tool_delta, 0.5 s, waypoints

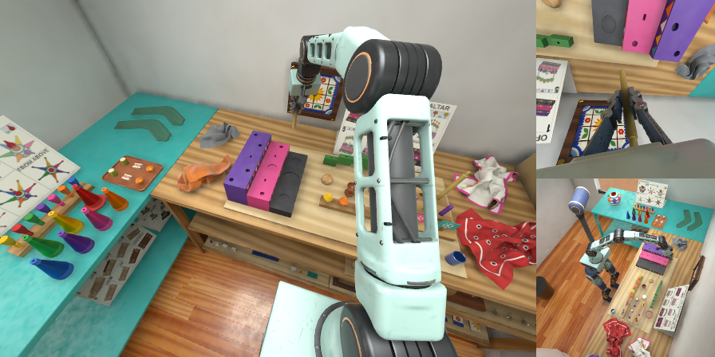R 113 484 734, -4 91 40, -100 0 -10, 15. Base. Camera 751, 0 79 62, 100 0 0

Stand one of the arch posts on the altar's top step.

R494665517495499488485 B500500500
